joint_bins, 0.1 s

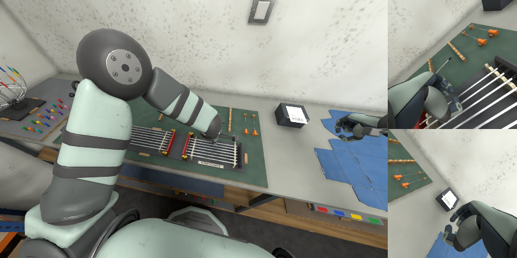R joints 154 73 54 105 77 -4 -60, 470 -404 205, 0 1 -100, 100 -1 0, 3, tips 15 28 91, 15 50 91, 5 36 62, -8 34 55. L joints 138 -7 42 113 35 1 33, 460 -13 53, -12 -17 -98, -98 -13 14, 2, tips 14 -29 91, 15 -51 92, 6 -37 62, -8 -34 55. Torso joints 591. Base. Head 12 52. Camera 127 13 557, 60 13 -79, 21 -98 0

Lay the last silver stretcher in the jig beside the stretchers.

128 128 128 128 128 128 128 7 128 128 128 128 128 128 128 128 128 128 128 128 133 133 128 128 127 124 124 7 128 128 128 128 128 128 128 128 128 128 128 128 128 128 128 128 128 128
